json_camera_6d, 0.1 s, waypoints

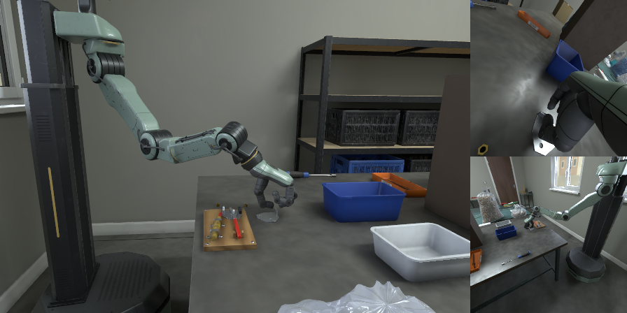R 125 159 859, 5 97 23, 100 -5 1, 4, tips 23 39 128, 24 72 129, 8 52 88, -13 49 78. Base. Camera 361, 1 -98 -22
{"arm": {"position": [0.125, 0.159, 0.859], "rotation": [-0.018, -0.225, 0.974, 0.998, -0.055, 0.005], "gripper": 0.004, "thumb": [0.023, 0.039, 0.128], "index": [0.024, 0.072, 0.129], "middle": [0.008, 0.052, 0.088], "ring": [-0.013, 0.049, 0.078]}, "base": [0.000, 0.000, 0.000]}

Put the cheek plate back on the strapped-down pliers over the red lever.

{"arm": {"position": [0.125, 0.170, 0.863], "rotation": [-0.018, -0.224, 0.974, 0.998, -0.055, 0.006], "gripper": 0.000, "thumb": [0.023, 0.043, 0.127], "index": [0.024, 0.068, 0.128], "middle": [0.008, 0.052, 0.086], "ring": [-0.013, 0.049, 0.076]}, "base": [0.000, 0.000, 0.000]}
